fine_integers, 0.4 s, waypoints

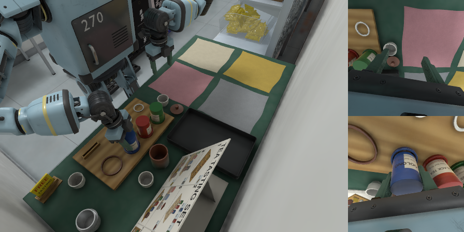R 379 -240 66, 23 13 -97, -49 87 0, 53. L 285 79 164, 1 1 -100, 18 98 1, 75. Base. Camera 777 -453 729, -40 48 -78, 80 60 -4
37880,-24025,6631,-7370,27888,1036,5324,28545,7857,16353,2762,31208,94,7511,0,0,0

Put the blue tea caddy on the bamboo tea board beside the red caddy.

37758,-24110,6729,-7362,27864,1027,4839,28530,7856,16377,2759,31198,106,7511,1,6,0
